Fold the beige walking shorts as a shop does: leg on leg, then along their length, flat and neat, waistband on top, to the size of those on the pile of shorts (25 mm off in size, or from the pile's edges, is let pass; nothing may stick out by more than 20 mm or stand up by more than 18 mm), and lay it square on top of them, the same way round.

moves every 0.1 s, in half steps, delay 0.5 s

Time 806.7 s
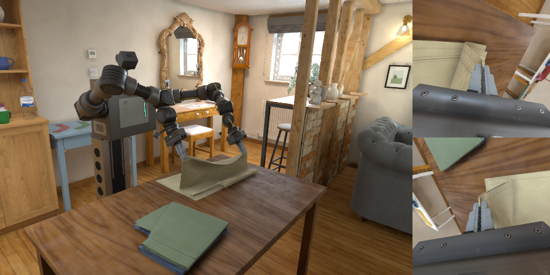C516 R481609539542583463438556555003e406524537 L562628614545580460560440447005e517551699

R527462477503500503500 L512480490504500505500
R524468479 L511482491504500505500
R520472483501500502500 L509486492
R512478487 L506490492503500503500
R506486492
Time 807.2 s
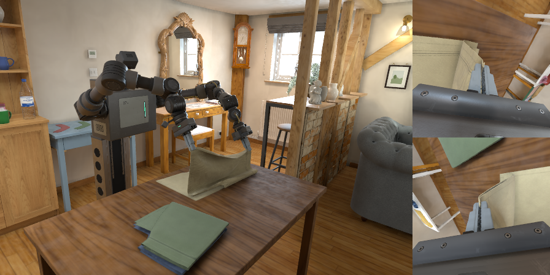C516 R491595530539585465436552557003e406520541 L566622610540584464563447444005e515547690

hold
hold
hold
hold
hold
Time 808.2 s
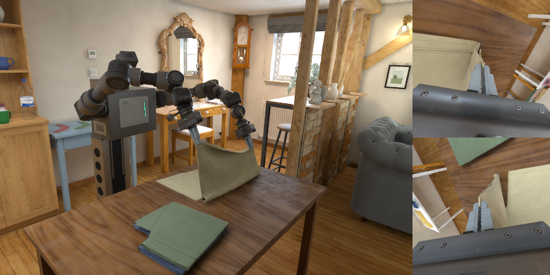C516 R496588526537587467435550558003e409519545 L569618607537587467565450442005e513545683

hold
hold
hold
hold
hold
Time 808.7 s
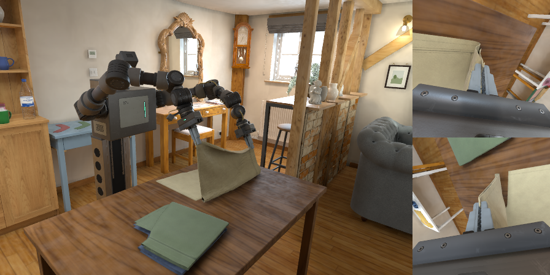C516 R496588525537587467435550558003e409519545 L569618607537587467565450442005e513545683

hold
hold
hold
hold
hold
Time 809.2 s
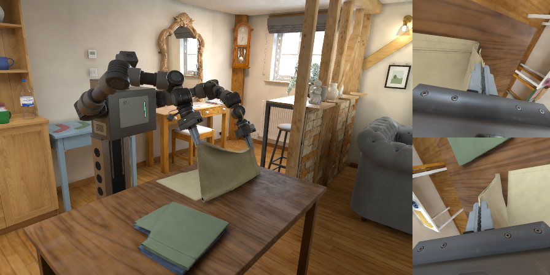C516 R496588525537587467435550558003e409519545 L569618607537587467565450442005e513545683

hold
hold
R497502503 L497500503499500498500
R494504505 L495502507
R489504509 L494502508497500497500
R486504512499500498500 L491504508497500497500
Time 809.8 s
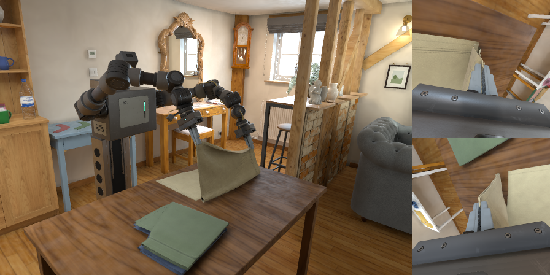C516 R496588525537587467435550558003e409519545 L569618607537587467565450442005e513545683

R485506513497500497500 L489504509497500497500
R483510514497500497500 L488506510496500495500
R482514516 L489508512496500495500
R479516518497500497500e488494492 L488510513496500495500
R476518521 L486512515496500495500
R473522521497500497500 L483512514495500494500
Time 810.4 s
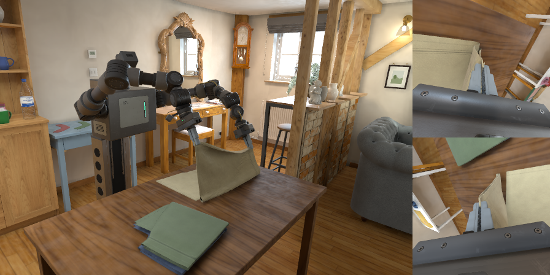C516 R494589527538586466436551557003e408519544 L568619609539585465564448443005e514546687

R470526523497500497500 L482514516495500494500
R470530526497500497500 L483516514495500494500
R469534529496500498500 L483518514495500494500e502504527
R468538530495500497500 L482520516495500494500
R465542530496500495500 L483520517493500492500
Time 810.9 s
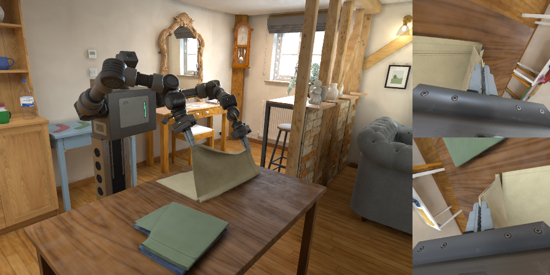C516 R490593531540584464437554556003e405518541 L565621612542582462562443445005e516547694

R464546528496500495500 L483522517493500492500
R464550531497500497500e513510502 L483524517493500492500
R463552534497500497500 L482526516493500492500
R462554535497500497500 L483528517493500492500
R461556534497500497500 L485528516495500494500
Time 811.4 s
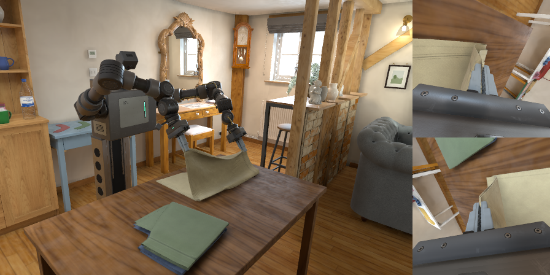C516 R482601538543582462439557554003e403519539 L560626615547578459558438448005e517549701

R461558531496500498500 L485528516495500494500
R462560533495500497500 L485528513493500492500
R465560533 L485528513495500494500
R465560533497500497500e548536535 L486528512493500495500
R465558530497500497500e549536542 L486526512493500495500
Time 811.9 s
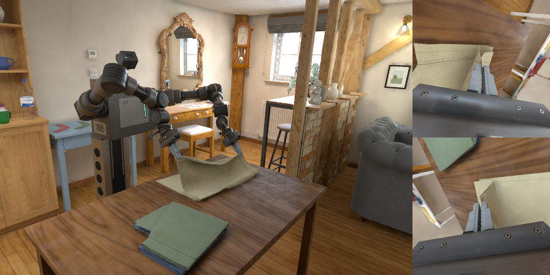C516 R473614546546579459441561553003e407523539 L556632620552572454554431452005e518554708

R467556529497500497500 L489526512495500494500
R470552526497500497500 L489524509496500495500
R473548523e547534557 L491522508496500495500
R476544521499502498500e546524569 L491520508496500495500
R479538518496502498500e542526564 L491516508
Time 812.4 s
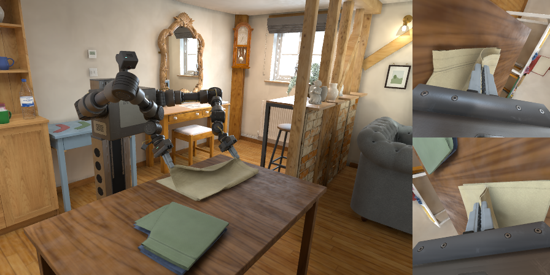C516 R463629555548576457443564551003e417532545 L552639623555567451550426455005e518561713

R480532517e532532546 L492514507497500497500
R484526512e523530536 L495510504497500497500
R491516505 L497506500
hold
L500500500
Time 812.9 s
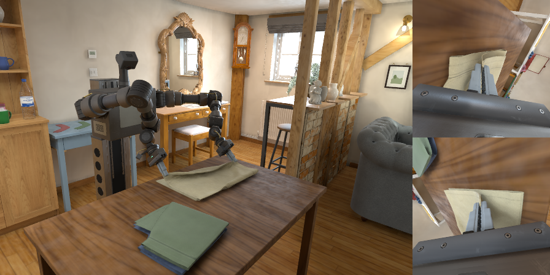C516 R456642561550574455445567550003e430541558 L549646625558563449547423458005e518567717

hold
hold
hold
hold
hold
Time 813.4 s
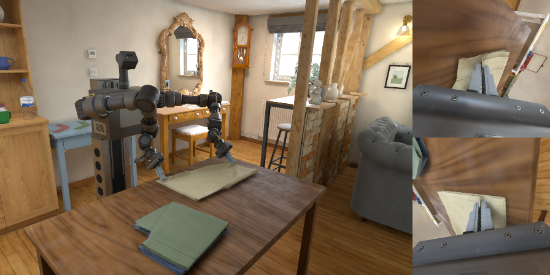C516 R453648564550574454445568549003e435547566 L548648626559562448546421459005e518570718

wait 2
R497498503500498497500 L498498501
R495498504 L497498503
R493500504
R493500504 L497500503
R493500504501500502500 L495500504
R493498504 L495498504
R493498504501500502500 L495498504
R494498505
L497500503
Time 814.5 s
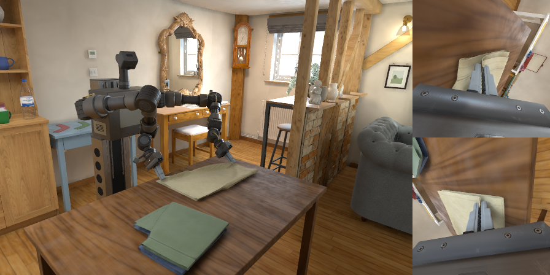C516 R452648564551573455445568548003e435547567 L548648627559561448546421459005e518570719

R498500501 L498500501
hold
hold
R499500498500500500509 L500498500500500500510
R499498498501502502519 L500498500498500501518
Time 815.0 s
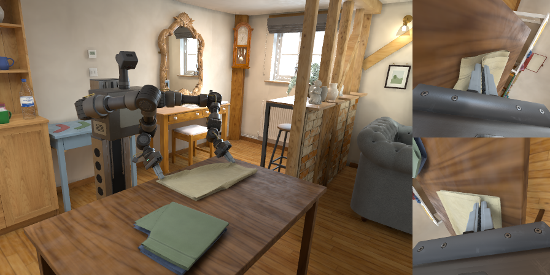C516 R450648565551574456445567549003e435547568 L547648627559561448546421459005e518570719

L500496500
R500496500500500500512 L500494500500500500504
R498496501 L498494501
R496496501 L498494504
R489496502 L496496511e501490507
R481496503501500502500 L493496516501500502500
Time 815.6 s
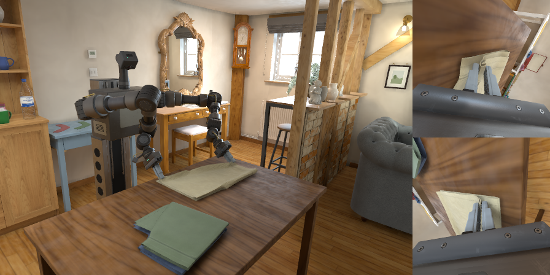C516 R450648565550574456445567549012e435546568 L547648628559562448546421459020e518570720

R471496503503500503500 L491496526503500503500
R463494500505500506504 L490494535504500505504
R455490497507500508500e492472497 L494490542507500508500e493488541
R454484492508500509509e483456486 L495484544509500511510e492490543
R462476490509500511500e467440465 L500476537510500512500
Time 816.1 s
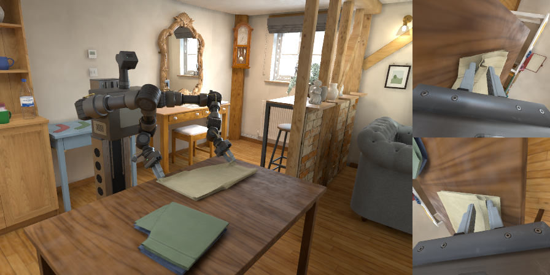C516 R449647565550574456445567549024e435546569 L547646629559562448546421459024e517568721

R473470487510502512500e454412474 L502470530512500514500
R480460486512502514506e439378494 L504458520515500514506
R487442490514500517500 L506442516518500518500
R493428495518498518506e377406397 L506430510522500523506
R499430496520500520500e375446378 L503430503522500523500
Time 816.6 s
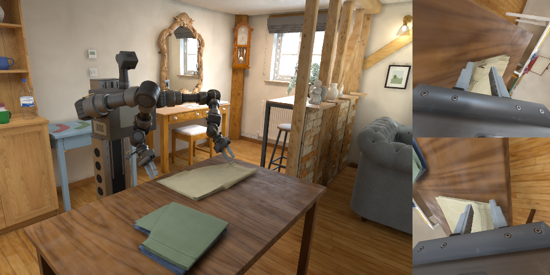C516 R440645565546579459441561552034e434541568 L545644638555567450550426456035e516566729

R502446493517500517500e401474406 L500442497518500521500
R503470497e447492451 L499468498510500512500
hold
hold
hold
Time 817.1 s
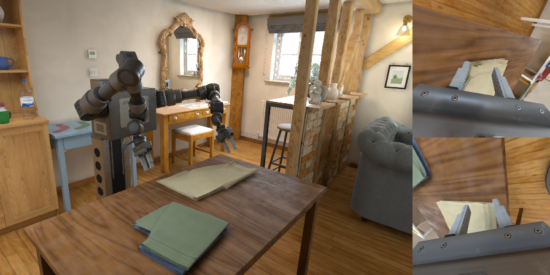C516 R435632563535588468434547559046e415515556 L546632644544581460560441446047e515553729

hold
hold
R497500500 L499500498
R497500500 L500502497
hold
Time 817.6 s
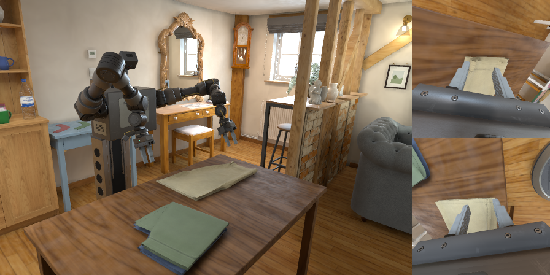C516 R436625562528593475431538562046e402512544 L546625644536587467565451442047e514546724

hold
L500498500
hold
L500500500500500500489
L507508486505500506500
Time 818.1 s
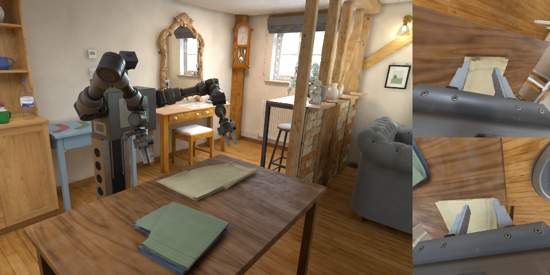C516 R435625562528593475431538562046e402512544 L546625643536587467565451442047e514546724

L514518467513498512476
L518532447520498520500
L522542436522500523489
L520552438521500524500
L517556443520500523495
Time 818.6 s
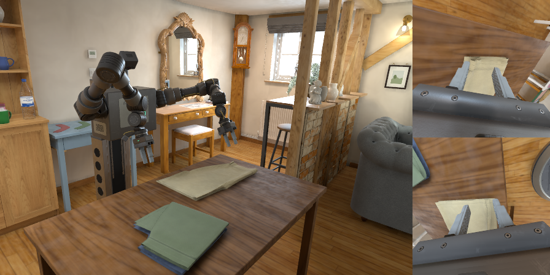C516 R435625562528593475431538562046e402512544 L546625643536587467565451442047e514546724

L513556454517500520500
L510556465515500514495
R500500500 L504550480512500511500
L500544494508500509500
L495532504
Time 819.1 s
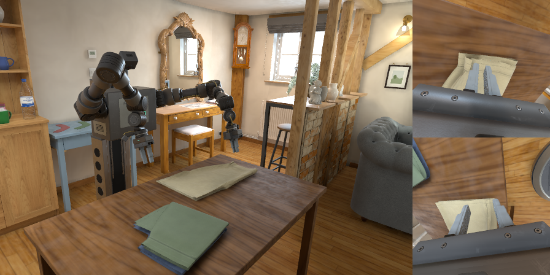C516 R435625562528593475431538562046e402512544 L551634630520596482572473436012e516548698

L489522512
L485510516
L482504518
L479502518
L477500520e507490526
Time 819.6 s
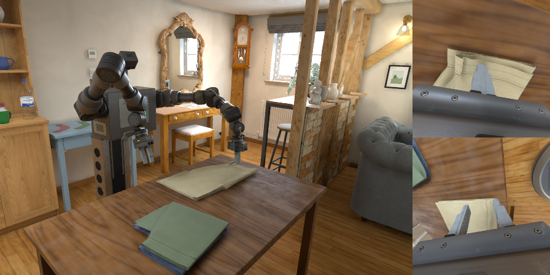C516 R435625562528593475431538562046e402512544 L552647623507600494574491434000e513558674

L479500521e505486525
L479498521e505490525
L477500520
L477500520
L477500520
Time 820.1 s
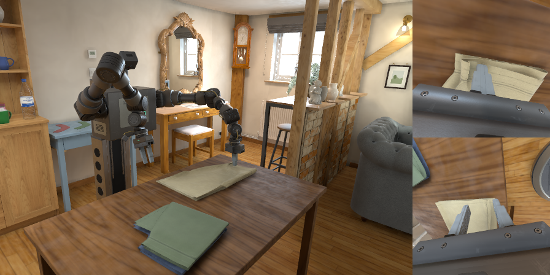C516 R435625562528593475431538562046e402512544 L549650626506600494575491434000e515559680

L477498520
L479494521
L478490524499500498510
L480474525496500495500
L481458530495500494525
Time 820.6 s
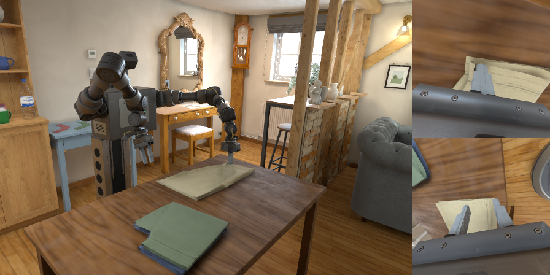C516 R435625562528593475431538562046e402512544 L543650631507600494574491434000e516556687

L488438529495500494500
L495424525493500492522
L507416520493500492500e490452543
L514418517495500494500e487450537
L513442510496500495500
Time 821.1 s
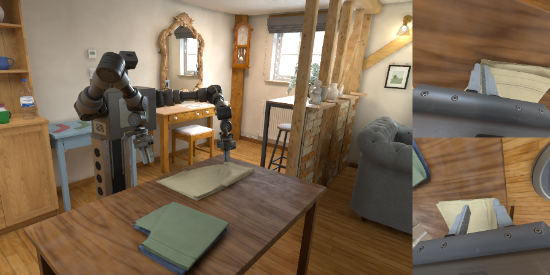C516 R435625562528593475431538562046e402512544 L537648637508599493574489434010e517554696

L507476505
hold
hold
hold
L497500500
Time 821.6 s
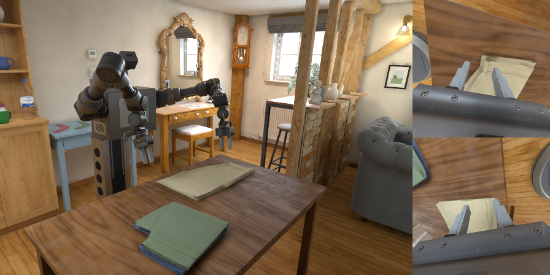C516 R435625562528593475431538562046e402512544 L537631643514598487573481435046e515543709

hold
B500500505
B500500516
B500500530
L501500504 B500500542
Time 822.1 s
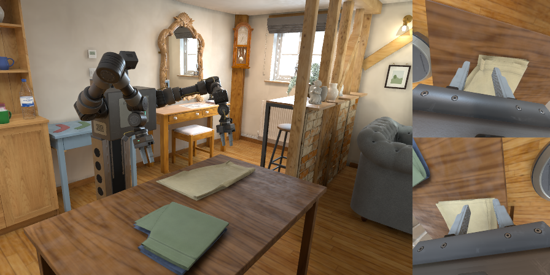C516 R435625562528593475431538562046e402512544 L538626644516598486573479435046e515542711

R503498503 B500500553
R503500503 L501500504 B500500561
R501500502 L500500503500498500500 B500500569
B500500574
B500500576
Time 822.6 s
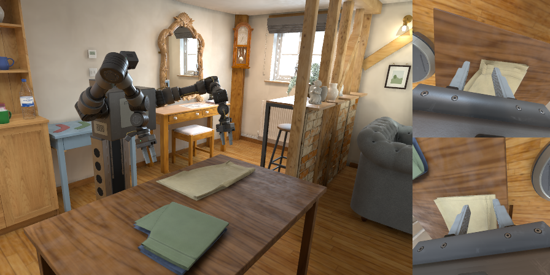C516 R439625564530593477428538559046e407512545 L538626651516598487576479438046e513542717

B500500575
B500500572
B500500566
L499498498 B500500559
B500500551
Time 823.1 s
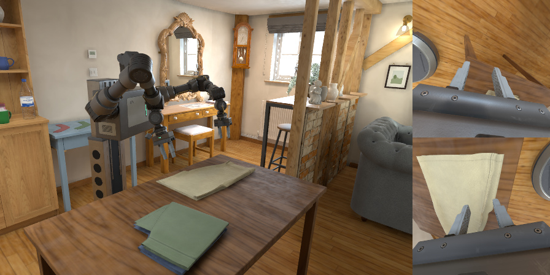C516 R461625583534593484417538540046e434512557 L537626691519598492589479459046e496542749

L500498497 B500500540
R499500498 B500500526
B500500514
R499500496 L500500494500502500500 B503500504
R499500496 L502500496 B512500499
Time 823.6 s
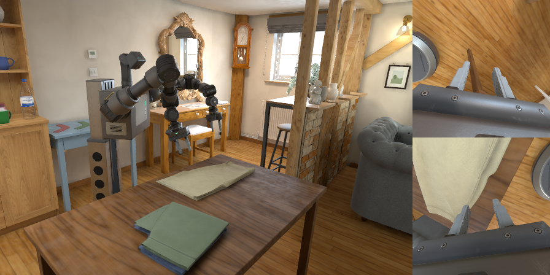C516 R478625609537593493409538517046e459512577 L523626733520598496596479483046e469542778

B525500499
B537500499
B546500499
B554500499
B560500499
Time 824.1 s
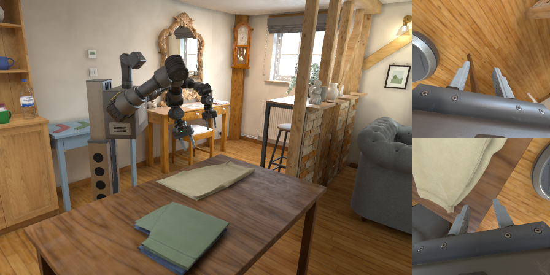C516 R483625619538593497408538509046e467512585 L517626746521598498597479492046e459542786

B564500499
B565500500
B563500500
B560500499
B553500499
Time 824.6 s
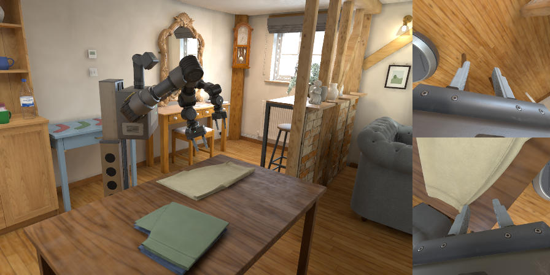C516 R503625619538593497408538509046e487512585 L538626746521598498597479491046e480542786

R497498500500500500500 B545500500
R497498500 B535500500
B524500500
B512500500
B503500494
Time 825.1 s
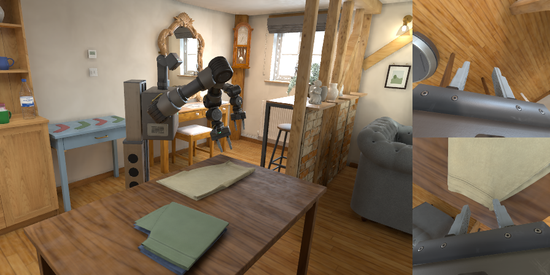C516 R538625619537593497408538509046e521512585 L573626746520598498597480491046e515542786

B499500482
R496498498 L497496497 B499500465
L503500495 B500500451
R502502496 B500500439
L502500496 B500500433
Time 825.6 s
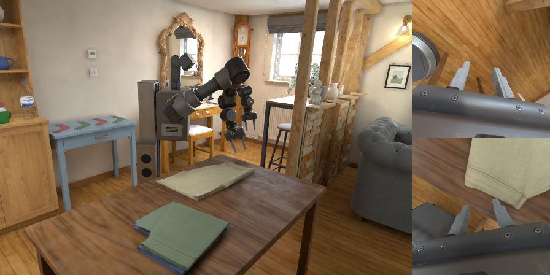C516 R555625619537593496408537509046e538512585 L590627746520598498597480491046e532542786

R497498497 L497498497 B500500431
B500500433
B500500438
B500500449
B500500460
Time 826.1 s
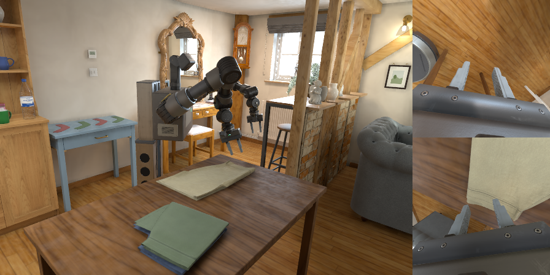C516 R548625607537593492409538520046e526512572 L598626728520598495596479479046e548542773

R500500503 B500500475
R501500504 L500500506
L501500507
hold
hold
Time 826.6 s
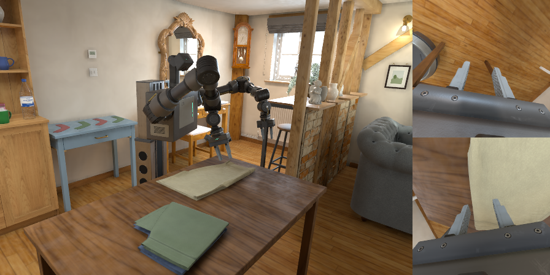C516 R530625581533593483418537543046e502512555 L610626685518598491587479455046e571542745

hold
R499500508498494501500 L495498485500508500500
R500498521498488504500e510506505 L492498475501516502500
R499498530497484505500e511506509 L490500467501520502500
R501500528498484507500e512502516 L489500462501522502500
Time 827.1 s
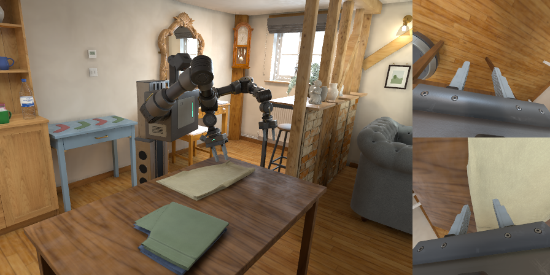C516 R526625578533593481420538547046e497512553 L611626679518598490585479451046e574542740

R501500528497482508500e512498524 L486498459501524502500
R502498533495482507503 L486498459501524502503
R502500536497482505500 L485500458500526500500
R502500536497480508500 L483500456500528500500
R502502536497478508500 L481500453501530502500
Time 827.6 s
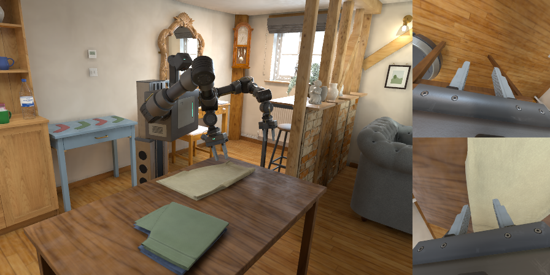C516 R526625581532593482416536540046e499513554 L609626675516598489580480444046e575541737

R502504536497476508500 L480500452501530502500
R504504539497476508500 L478502450501532502500
R505502540495476510500 L478504450501532502500
R505504540495476510500 L477504451501532502500
R505506540495474510500 L475504450501534502500
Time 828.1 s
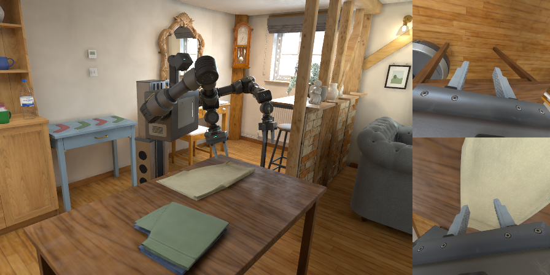C516 R527625590528595484408532524049e502512561 L606626664513598486565481427049e576541729

R506506537495474510500 L474504448503534503500e497494450
R507506539497474508500 L473506447503536503500e495494449
R507508539495474510500 L473506450501536502500e495496451
R508508538495474510500 L471508451501536502500e495500451
R510510539495474510500 L472510453501534502500e494502450
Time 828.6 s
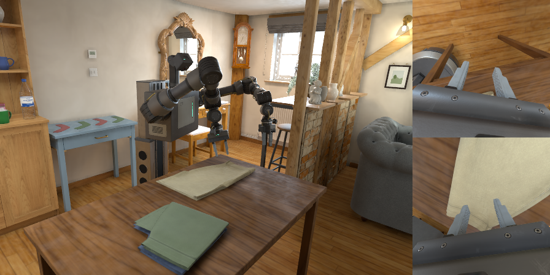C516 R528626600524596486403524503049e507513569 L600626651507599485542483411049e577540718

R511510538495474510503 L471510454501534502503e493502448
R512512535495474510500 L470510452501534502500
R512512532495474510500 L468510454501534502500
R512512532497474508500e510510533 L471512457501534502500
R512512532497476508500e510510533 L470512459501534502500
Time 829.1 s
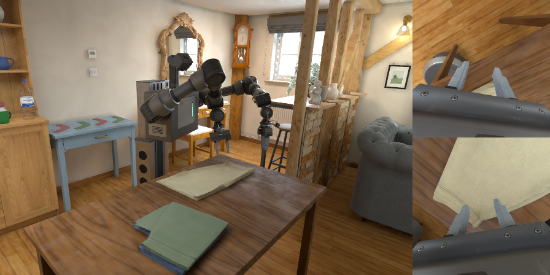C516 R530628609519597486403516479049e511515577 L593628638500599485513486402049e576540705

R512514529497476508500e512512535 L470512459501532502500
R513514528495478510500e513516531 L469512461501530502500
R514514525497478508500e515526521 L470514462501530502500
R514514525497478508500e517532514 L473514465501528502500
R512514524495480507500e516530515 L474512467501526502500
